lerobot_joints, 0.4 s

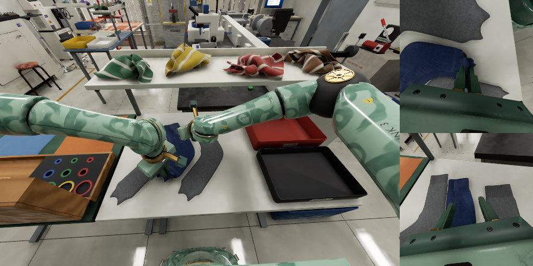R joints 104 13 -119 99 -162 55 -102, 581 38 79, 65 36 -67, 47 -88 -1, 55. L joints 106 32 -114 122 104 -81 -13, 396 110 53, 3 -2 -100, -79 61 -4, 7. Torso joints 270. Base. Head -3 48. Camera 174 -4 503, 67 -3 -74, -5 -100 0
{"right_j1.pos": 104.4, "right_j2.pos": 13.0, "right_j3.pos": -118.9, "right_j4.pos": 98.9, "right_j5.pos": -162.2, "right_j6.pos": 54.8, "right_j7.pos": -101.8, "right_grip.pos": 50, "left_j1.pos": 106.0, "left_j2.pos": 31.9, "left_j3.pos": -113.7, "left_j4.pos": 122.3, "left_j5.pos": 104.1, "left_j6.pos": -81.4, "left_j7.pos": -12.7, "left_grip.pos": 7, "t1.pos": 269.7, "forward.pos": 0.0, "left.pos": 0.0, "turn_left.pos": 0.0, "pan.pos": -2.9, "tilt.pos": 47.9}

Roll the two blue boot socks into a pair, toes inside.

{"right_j1.pos": 92.2, "right_j2.pos": 27.1, "right_j3.pos": -107.8, "right_j4.pos": 103.1, "right_j5.pos": -160.4, "right_j6.pos": 42.4, "right_j7.pos": -115.2, "right_grip.pos": 50, "left_j1.pos": 106.1, "left_j2.pos": 31.9, "left_j3.pos": -113.6, "left_j4.pos": 122.4, "left_j5.pos": 104.2, "left_j6.pos": -81.5, "left_j7.pos": -12.6, "left_grip.pos": 5, "t1.pos": 268.8, "forward.pos": 0.0, "left.pos": 0.0, "turn_left.pos": 0.0, "pan.pos": -3.1, "tilt.pos": 48.0}
